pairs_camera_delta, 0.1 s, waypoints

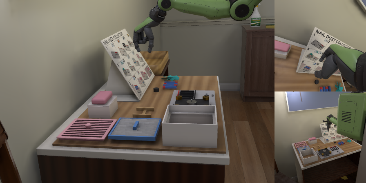R 28 -177 1341, 6 95 30, -83 -12 55, 23, tips 15 20 124, 15 73 125, 6 44 74, -10 40 66. Base. Camera 1238, -6 -95 -30

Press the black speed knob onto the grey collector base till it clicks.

position x=+0 y=+0 z=+0 rotation rx=+0.3 ry=-0.2 rz=+0.1 grip=-1 thumb thumb_x=+0 thumb_y=+0 thumb_z=+0 index index_x=+0 index_y=+0 index_z=+0 middle middle_x=+0 middle_y=+0 middle_z=+0 ring ring_x=+0 ring_y=+0 ring_z=+0 | base forward=+0 left=+0 turn_left=-0.1
